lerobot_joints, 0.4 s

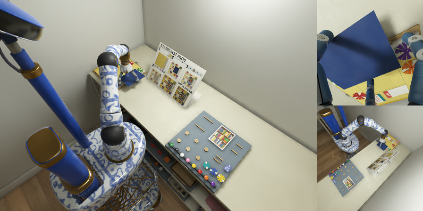R joints -53 46 -10 75 10 61 -78, 433 415 69, -3 0 -100, -50 87 2, 133, tips 0 -78 146, 60 35 148, -66 39 146. Torso joints 488. Base. Camera -65 -440 983, 43 45 -79, 72 -69 0
{"j1.pos": -53.3, "j2.pos": 46.2, "j3.pos": -9.7, "j4.pos": 75.2, "j5.pos": 9.7, "j6.pos": 60.5, "j7.pos": -78.3, "grip.pos": 94, "thumb_x.pos": 0.0, "thumb_y.pos": -77.6, "thumb_z.pos": 146.4, "index_x.pos": 60.0, "index_y.pos": 35.0, "index_z.pos": 148.0, "middle_x.pos": -66.0, "middle_y.pos": 39.1, "middle_z.pos": 146.0, "t1.pos": 488.0, "forward.pos": 0.0, "left.pos": 0.0, "turn_left.pos": 0.0}

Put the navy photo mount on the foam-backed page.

{"j1.pos": -53.3, "j2.pos": 46.3, "j3.pos": -9.7, "j4.pos": 75.2, "j5.pos": 9.7, "j6.pos": 60.5, "j7.pos": -78.3, "grip.pos": 83, "thumb_x.pos": 0.0, "thumb_y.pos": -73.3, "thumb_z.pos": 147.1, "index_x.pos": 60.1, "index_y.pos": 35.1, "index_z.pos": 147.9, "middle_x.pos": -61.6, "middle_y.pos": 34.4, "middle_z.pos": 147.8, "t1.pos": 488.0, "forward.pos": 1.0, "left.pos": 28.8, "turn_left.pos": -0.1}
